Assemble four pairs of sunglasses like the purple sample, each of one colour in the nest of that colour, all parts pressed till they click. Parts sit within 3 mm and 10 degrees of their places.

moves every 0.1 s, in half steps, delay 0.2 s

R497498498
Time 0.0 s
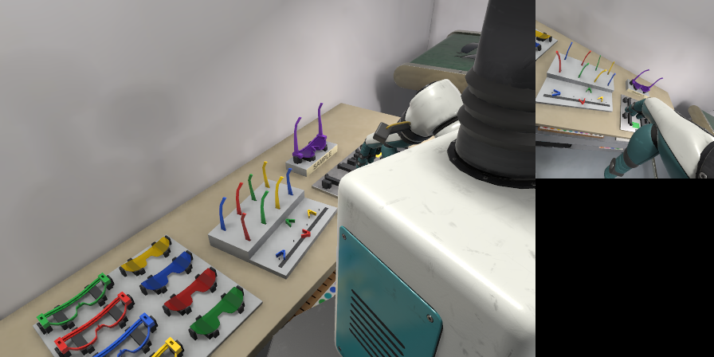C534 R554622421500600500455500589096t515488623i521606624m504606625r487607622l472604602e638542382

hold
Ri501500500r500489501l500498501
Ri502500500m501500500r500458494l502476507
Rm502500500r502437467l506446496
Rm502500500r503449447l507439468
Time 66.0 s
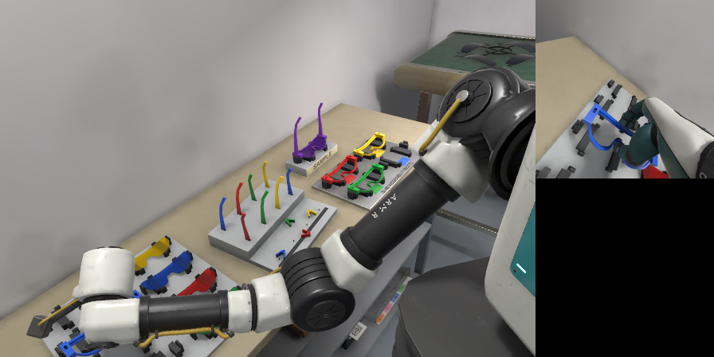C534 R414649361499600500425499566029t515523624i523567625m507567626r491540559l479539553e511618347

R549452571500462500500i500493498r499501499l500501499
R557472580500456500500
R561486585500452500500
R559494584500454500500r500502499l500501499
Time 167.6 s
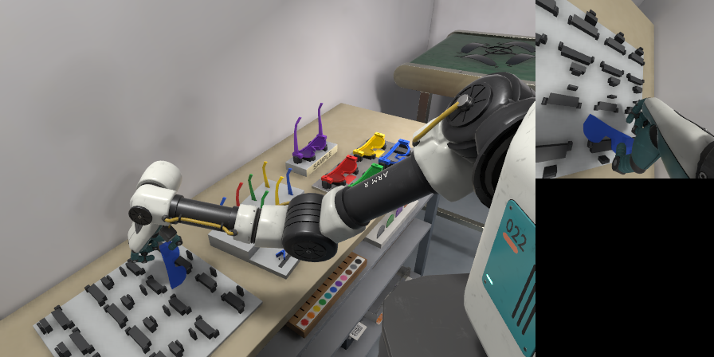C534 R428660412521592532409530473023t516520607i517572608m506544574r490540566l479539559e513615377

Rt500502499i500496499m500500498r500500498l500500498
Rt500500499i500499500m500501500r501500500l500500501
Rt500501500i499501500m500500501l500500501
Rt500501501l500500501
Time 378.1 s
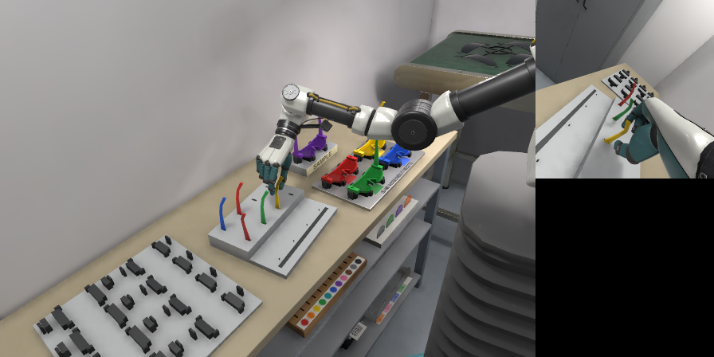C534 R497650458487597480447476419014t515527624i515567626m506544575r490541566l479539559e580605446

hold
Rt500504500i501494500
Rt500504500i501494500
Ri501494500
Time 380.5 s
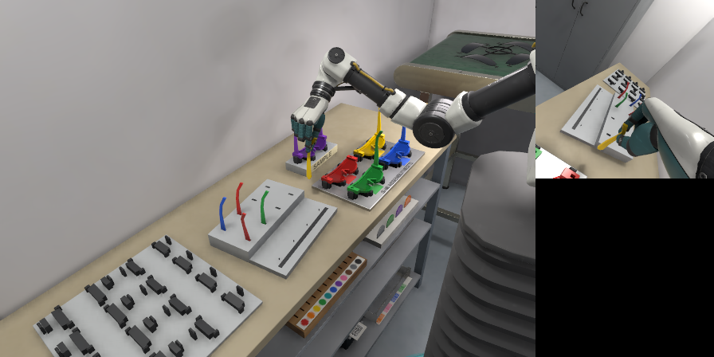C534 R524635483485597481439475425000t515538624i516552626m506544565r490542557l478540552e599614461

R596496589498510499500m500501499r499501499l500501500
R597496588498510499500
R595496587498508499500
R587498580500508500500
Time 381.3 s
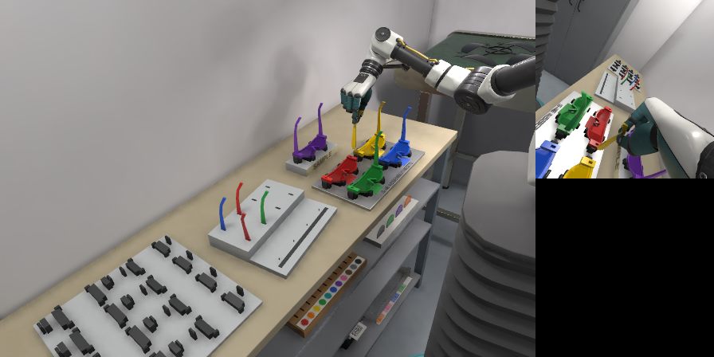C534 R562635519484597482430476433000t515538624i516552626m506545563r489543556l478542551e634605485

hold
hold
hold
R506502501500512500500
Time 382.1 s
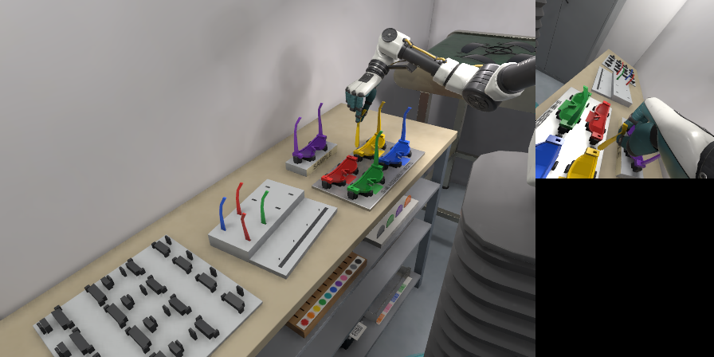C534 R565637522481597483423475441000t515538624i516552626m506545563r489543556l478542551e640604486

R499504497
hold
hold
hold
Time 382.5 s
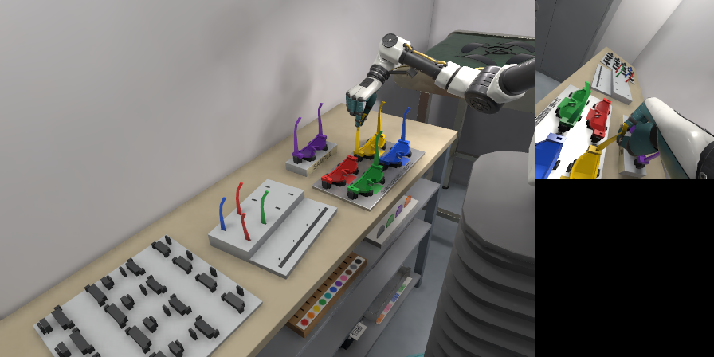C534 R565640522481597483422475442000t515538624i516552626m506545563r489543556l478542551e641606486

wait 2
R499504497
R498510496
R499514495
R500518496
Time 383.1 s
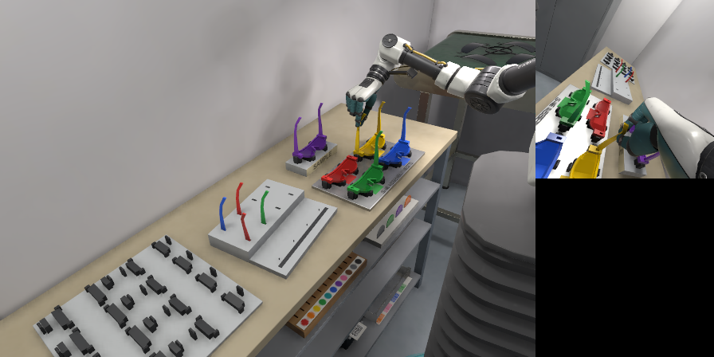C534 R565640522481597483423475442000t515539624i516552626m506545563r489543556l478542551e640606486

hold
hold
hold
hold
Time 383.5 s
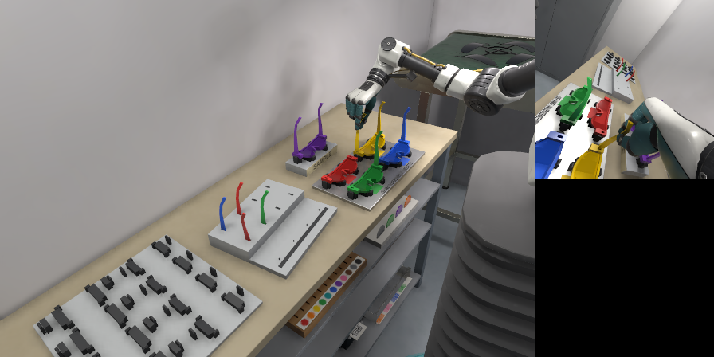C534 R565643522481597483423475442000t515539624i516552626m506545563r489543556l478542551e640607485

hold
Rt501503499i501496499
Rt500499500i500501500
Rt500497500i500503500
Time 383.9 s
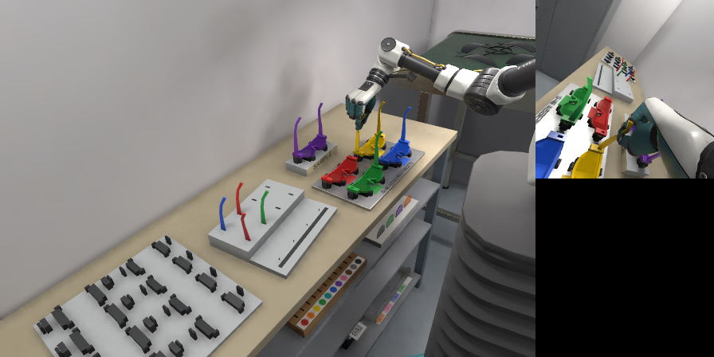C534 R565643522481597483422475442000t515540624i517550625m506545563r489543556l478542551e640607485

Rt500495500i499506500
Rt500489500i498516500m500499503r500499502l500499501
Rt500486500i497523499m500499507r501497503l500500503
Rt500490500i498515498m500498507r500498506l500499504
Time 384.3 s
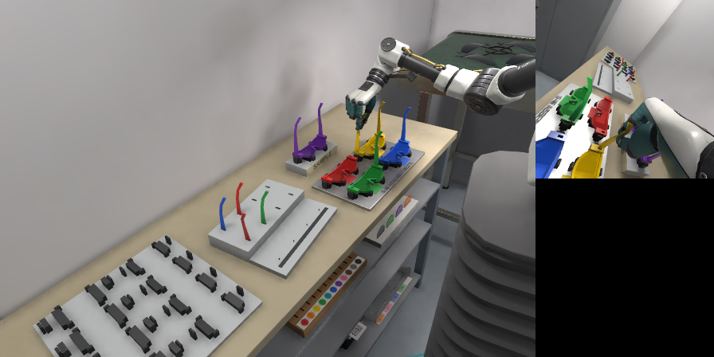C534 R565643522481597483422475442000t515536624i517551626m506545563r489543556l478542551e640607485

Rt500498500i499506499m500500504r500499504l501497504
Ri500498501m500500502l501498505
Rm500500502r500500502
Rm500499503r500500502l501500502
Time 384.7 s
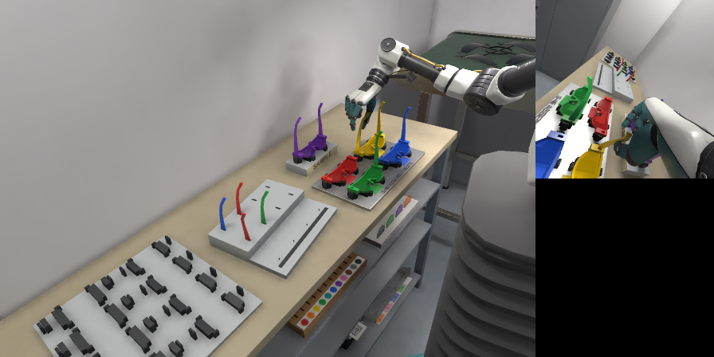C534 R565643522481597483422475442016t515525624i515569625m506543570r490540561l478539556e640607485

Rm500500502r500500502l501500502
R504488498m500500502r500500502
R510474499m500501502r500500502l500500501
R514466499r500500502
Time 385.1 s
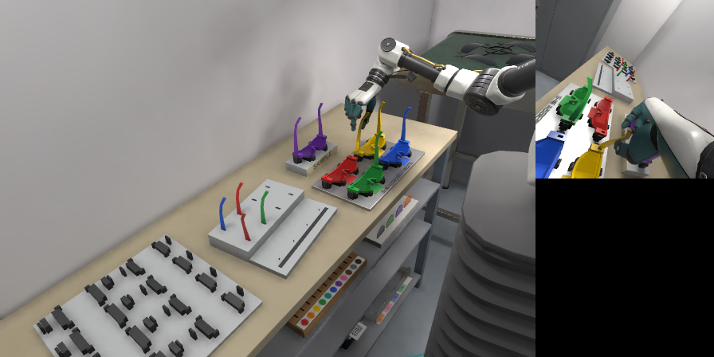C534 R565643522481597483423475442013t515527624i515567626m506543572r490540564l479539559e640607485

R514464499
R513470498
hold
hold
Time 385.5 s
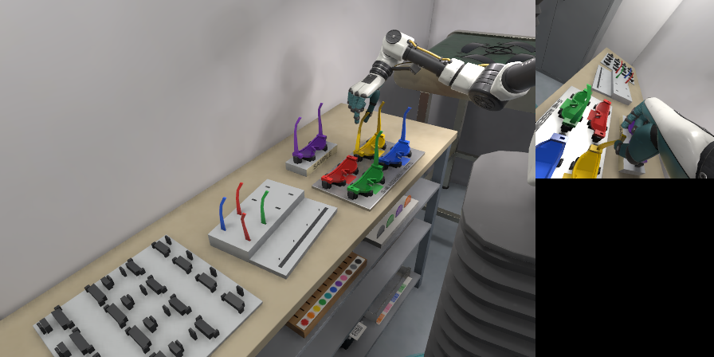C534 R567637523481597483422475442014t515527624i515567626m506543574r490540566l478539560e643604486

hold
R499496497
hold
hold
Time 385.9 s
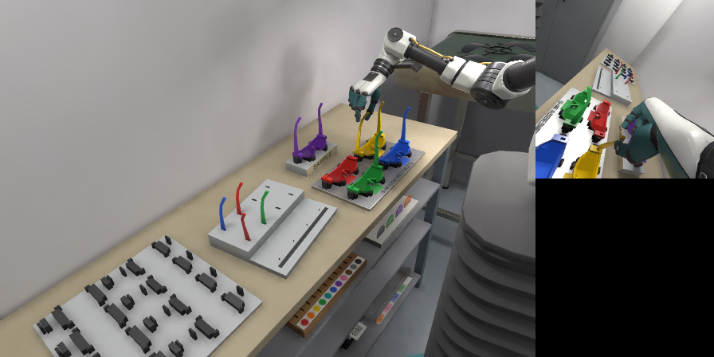C534 R568636523481597483422475442014t515527624i515567626m506543574r490540566l478539560e645604487

R495504501
R488512505
R486516501
R488518500
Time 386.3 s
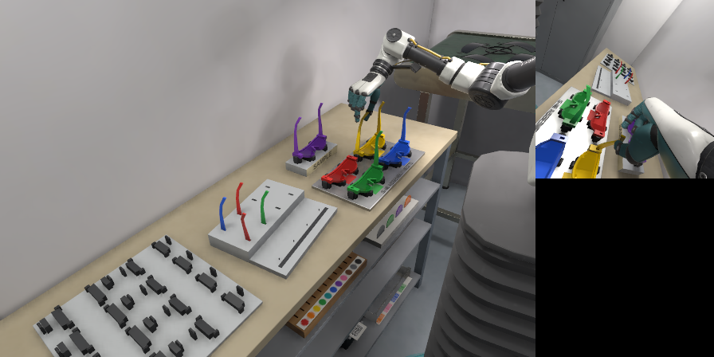C534 R567637523481597483423475442014t515527624i515567626m506543574r490540566l478539560e643604487

R492518498
R496518495
R499510495
hold
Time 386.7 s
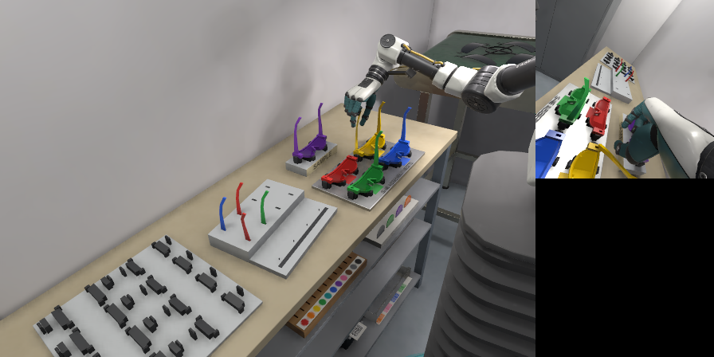C534 R565641524481597483423475442014t515527624i515567626m506543574r490540566l478539560e639605486

hold
hold
Rt500504501i501494500
hold
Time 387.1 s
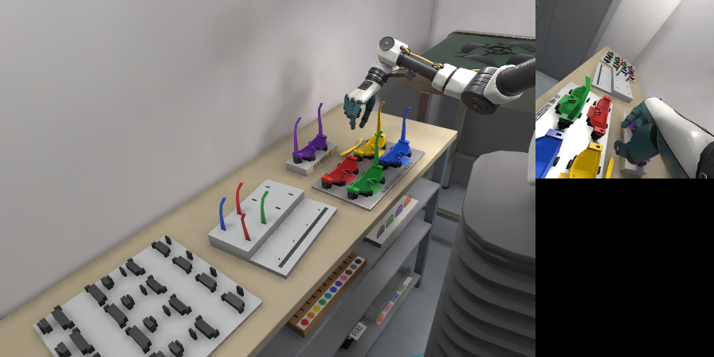C534 R564643523481597483423475442014t515527624i515567626m506543574r490540566l478539560e638606485

Rt500504500i501494500
Rt500506500i500494500
Rt500506500i500494500
Rt500505500i500494500
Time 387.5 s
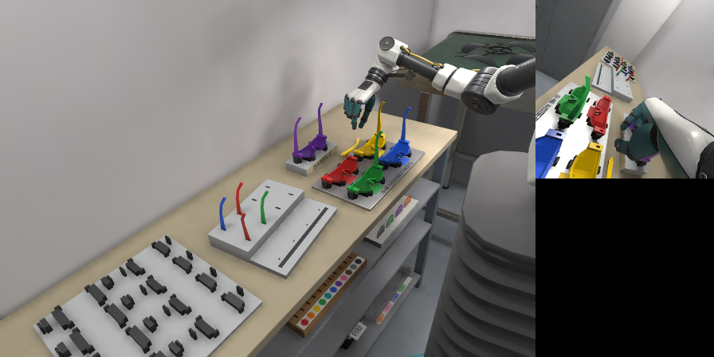C534 R564643523481597483422475442007t515531625i516561626m506543574r490540566l478539560e638606485

Rt500506500i501493500
Rt500506499i501494499
hold
Rt500502499i500497499
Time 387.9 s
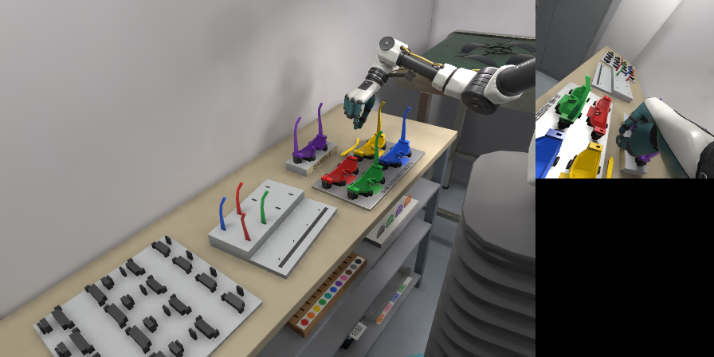C534 R564643523481597483422475442000t515538625i516554626m506543574r490540566l478539560e638606485

Rt500504499i501495499m500500498r500500498l500500498
Rm500500497r500500497l501500497
R501492498m500500497
R501480498t500505499m500500497r500500497l501501498
R502472497i500495498m500500497r500501498l500501498
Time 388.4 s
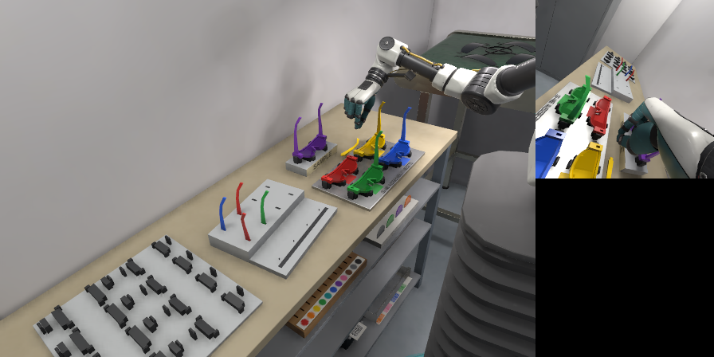C534 R564643523481597483422475442000t515540624i517551626m506543572r490540564l479539558e638606485

R500470496r500501498
R500478496
Rl500500499
hold
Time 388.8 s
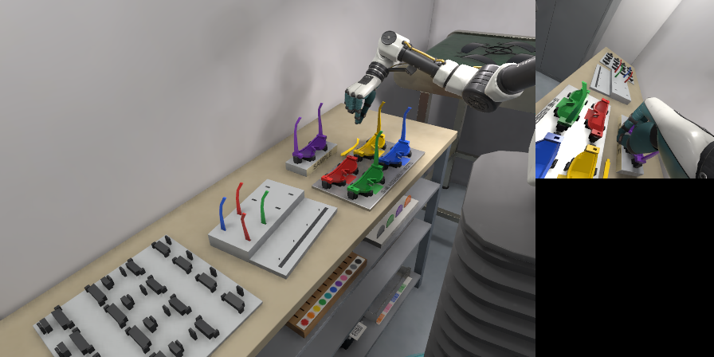C534 R564638524481597483423475442000t515540625i517551625m506544569r490541561l479540556e639605486

hold
Ri501496499
hold
hold
hold
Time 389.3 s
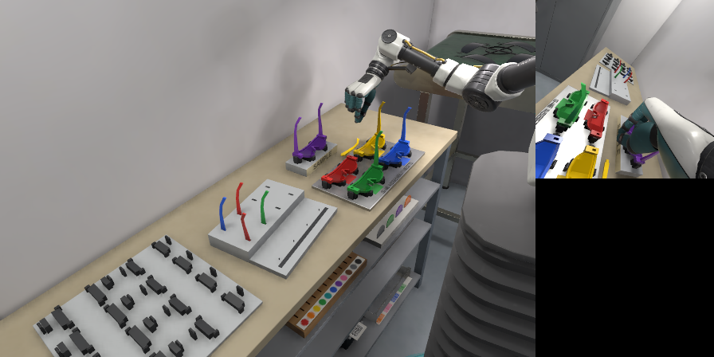C534 R565637524481597483423475442000t515540625i517552626m506543568r490541561l478540555e639605486

hold
Rt500498500i499505501
Rt500481502i498522503m500500502r500500501
Rt499469503i498544501m500500504r500500502l501500502
Rt501460500i499545498m500500505r500500503l501499502
Rt500463496r500500503l501499503
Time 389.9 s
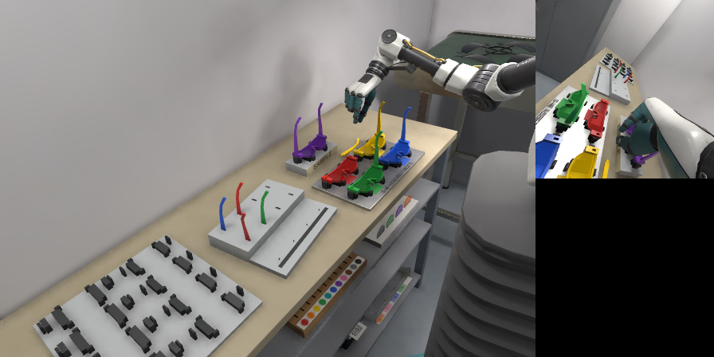C534 R565637524481597483423475442008t515531626i516564628m506543569r490541561l478540555e639605486

Rt501476495i501516496m500500502
Ri500507498r500500502l500500502
hold
Rr500499501l500500501
